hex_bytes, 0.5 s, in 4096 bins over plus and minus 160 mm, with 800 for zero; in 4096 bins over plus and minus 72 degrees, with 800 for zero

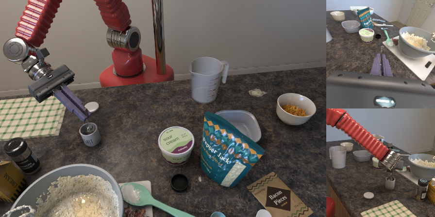R -263 503 495, 69 53 -50, -59 0 -81, 7. Camera 1547, -3 70 71, 100 5 0

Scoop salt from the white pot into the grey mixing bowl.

6F38029027FC76E7FAFFF
